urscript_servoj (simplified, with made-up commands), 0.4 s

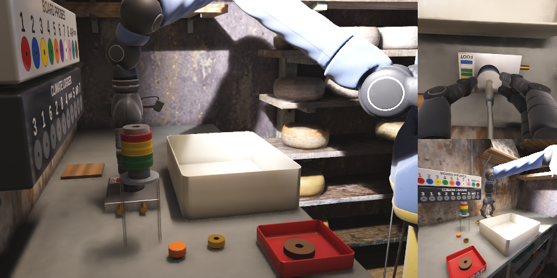R joints 1 126 -14 107 -67 30 66, 524 -733 941, -1 0 -100, 74 67 -1, 43, tips 0 -32 177, 15 34 178, -15 34 178. Torso joints 497. Base. Camera 1162 -108 1222, -82 -52 -24, -53 85 -1
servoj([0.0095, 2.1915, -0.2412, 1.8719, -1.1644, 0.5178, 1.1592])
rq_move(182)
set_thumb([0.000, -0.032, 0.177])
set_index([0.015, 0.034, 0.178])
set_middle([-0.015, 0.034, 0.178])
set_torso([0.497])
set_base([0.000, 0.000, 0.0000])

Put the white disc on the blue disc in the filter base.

rq_move(179)
set_thumb([0.000, -0.034, 0.177])
set_index([0.015, 0.036, 0.178])
set_middle([-0.015, 0.036, 0.178])
set_base([0.000, 0.000, -0.0003])
